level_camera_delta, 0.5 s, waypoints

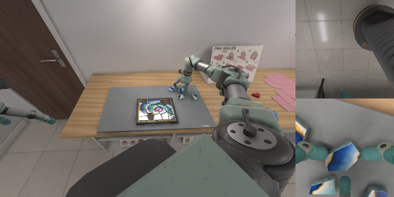R 278 581 616, 0 100 0, 98 0 -22, 52, tips 0 -34 135, 29 17 134, -29 17 135. L -379 295 124, 0 100 0, 86 0 52, 142, tips 0 82 147, 71 -41 147, -71 -41 147. Base. Head -31 48. Camera 611, 0 75 67, 100 0 0

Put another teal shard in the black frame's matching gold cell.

R500511502500499500500t500501500i500500500m500500500 L500500500 B500500500 E501500
